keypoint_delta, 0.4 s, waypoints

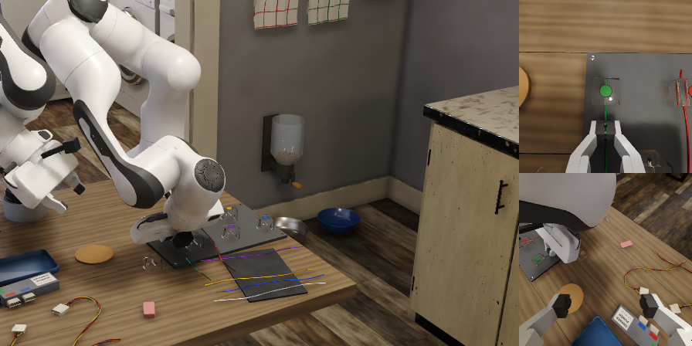R -352 751 1579, 75 64 -15, -19 -1 -98, 80. L -171 908 1729, -36 77 52, 83 0 56, 1. Camera 1823, 2 40 92, 100 -4 0

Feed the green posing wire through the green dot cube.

L496502507501498504494498499
